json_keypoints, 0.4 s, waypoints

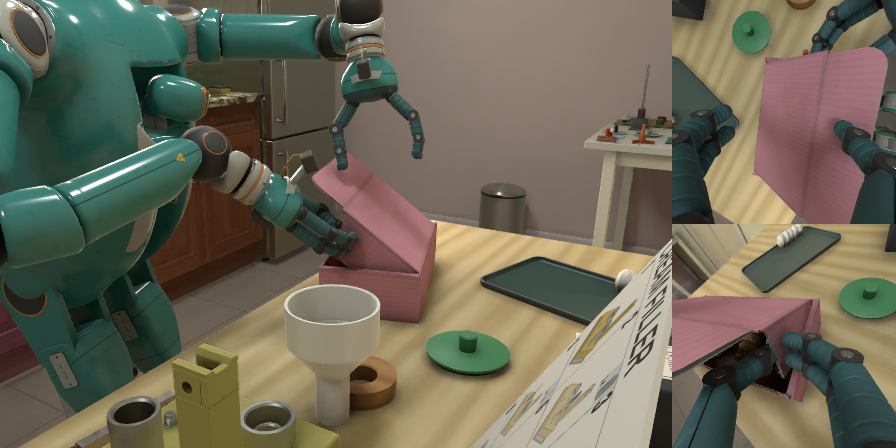R 468 -124 121, 71 41 -58, 34 -91 -24, 0, tips 0 -9 146, 12 6 145, -12 7 146. L 500 -23 227, 20 -28 -94, -98 -7 -19, 100, tips 0 59 145, 12 -58 146, -12 -58 146. Base. Camera 651 -939 403, -22 93 -30, 97 23 0
{"right": {"points": [382.8, -173.5, 190.0, 464.2, -115.0, 123.4, 470.9, -133.2, 118.6], "thumb": [0.0, -9.3, 145.9], "index": [11.5, 6.4, 145.2], "middle": [-11.5, 7.3, 146.4]}, "left": {"points": [475.9, 11.4, 339.6, 441.9, -27.1, 215.7, 558.9, -18.4, 238.7], "thumb": [0.0, 59.0, 145.4], "index": [11.5, -57.8, 146.4], "middle": [-11.5, -57.5, 146.5]}, "base": [0.0, 0.0, 0.000]}

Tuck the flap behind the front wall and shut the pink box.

{"right": {"points": [384.0, -174.0, 187.8, 464.5, -115.5, 120.0, 471.2, -133.7, 115.2], "thumb": [0.0, 7.1, 137.4], "index": [11.5, 4.3, 146.0], "middle": [-11.5, -4.7, 140.5]}, "left": {"points": [474.1, 12.9, 337.3, 439.8, -25.5, 213.3, 557.7, -16.8, 236.4], "thumb": [0.0, 59.4, 146.0], "index": [11.5, -57.8, 146.7], "middle": [-11.5, -58.5, 146.9]}}
